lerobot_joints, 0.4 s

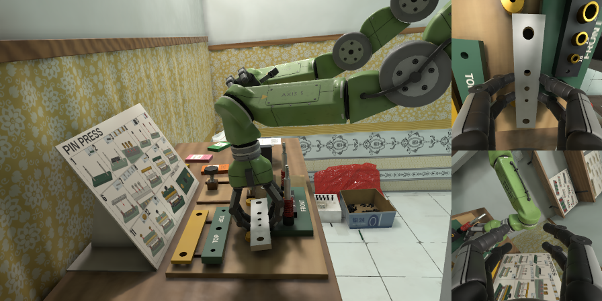R joints 19 -11 50 43 142 -141 -14, 457 -80 284, 0 100 1, 50 0 87, 55, tips 18 -35 147, 18 35 147, -18 35 147, -18 -35 146. L joints -17 -8 40 54 39 -113 56, 435 83 39, -11 0 -99, -99 -5 11, 34, tips 18 25 146, 18 -25 146, -18 -25 146, -18 25 146. Torso joints 830. Base. Camera 393 753 420, 14 -94 -31, -99 -12 -9
{"right_j1.pos": 19.5, "right_j2.pos": -11.2, "right_j3.pos": 50.4, "right_j4.pos": 42.6, "right_j5.pos": 142.2, "right_j6.pos": -141.1, "right_j7.pos": -14.0, "right_grip.pos": 43, "right_thumb_x.pos": 18.4, "right_thumb_y.pos": -35.4, "right_thumb_z.pos": 146.9, "right_index_x.pos": 18.4, "right_index_y.pos": 35.2, "right_index_z.pos": 146.9, "right_middle_x.pos": -18.4, "right_middle_y.pos": 35.3, "right_middle_z.pos": 146.9, "right_ring_x.pos": -18.4, "right_ring_y.pos": -35.0, "right_ring_z.pos": 146.4, "left_j1.pos": -16.6, "left_j2.pos": -8.0, "left_j3.pos": 40.1, "left_j4.pos": 54.0, "left_j5.pos": 38.9, "left_j6.pos": -112.8, "left_j7.pos": 56.3, "left_grip.pos": 27, "left_thumb_x.pos": 18.4, "left_thumb_y.pos": 25.1, "left_thumb_z.pos": 146.0, "left_index_x.pos": 18.4, "left_index_y.pos": -24.8, "left_index_z.pos": 146.4, "left_middle_x.pos": -18.4, "left_middle_y.pos": -24.8, "left_middle_z.pos": 145.9, "left_ring_x.pos": -18.4, "left_ring_y.pos": 25.3, "left_ring_z.pos": 145.8, "t1.pos": 829.7, "forward.pos": 0.0, "left.pos": 0.0, "turn_left.pos": 0.0}

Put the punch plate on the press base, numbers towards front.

{"right_j1.pos": 19.5, "right_j2.pos": -11.3, "right_j3.pos": 50.5, "right_j4.pos": 42.6, "right_j5.pos": 142.2, "right_j6.pos": -141.1, "right_j7.pos": -14.0, "right_grip.pos": 43, "right_thumb_x.pos": 18.3, "right_thumb_y.pos": -35.4, "right_thumb_z.pos": 146.9, "right_index_x.pos": 18.4, "right_index_y.pos": 35.3, "right_index_z.pos": 146.9, "right_middle_x.pos": -18.4, "right_middle_y.pos": 35.4, "right_middle_z.pos": 146.9, "right_ring_x.pos": -18.4, "right_ring_y.pos": -35.3, "right_ring_z.pos": 146.4, "left_j1.pos": -16.5, "left_j2.pos": -8.7, "left_j3.pos": 41.2, "left_j4.pos": 54.6, "left_j5.pos": 39.4, "left_j6.pos": -113.9, "left_j7.pos": 56.8, "left_grip.pos": 15, "left_thumb_x.pos": 18.4, "left_thumb_y.pos": 9.3, "left_thumb_z.pos": 141.3, "left_index_x.pos": 18.4, "left_index_y.pos": -1.7, "left_index_z.pos": 138.4, "left_middle_x.pos": -18.4, "left_middle_y.pos": -4.8, "left_middle_z.pos": 139.1, "left_ring_x.pos": -18.4, "left_ring_y.pos": 4.5, "left_ring_z.pos": 139.0, "t1.pos": 829.8, "forward.pos": 0.1, "left.pos": 0.0, "turn_left.pos": 0.0}
